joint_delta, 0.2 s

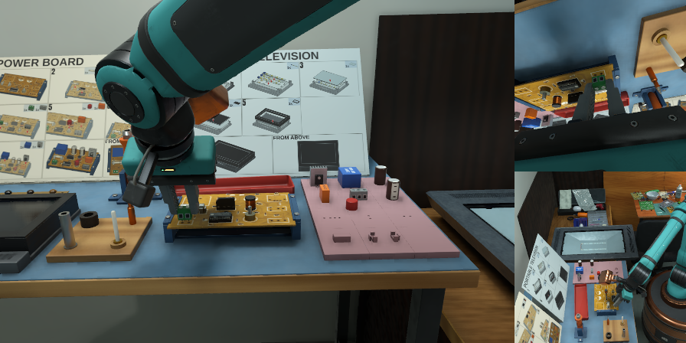R joints -40 -2 115 -29 49 63, 593 339 52, 50 -6 -87, 13 99 0, 19. Camera 59 294 283, 94 -12 -33, -13 -99 -2

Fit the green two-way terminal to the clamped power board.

R500502503498496503492
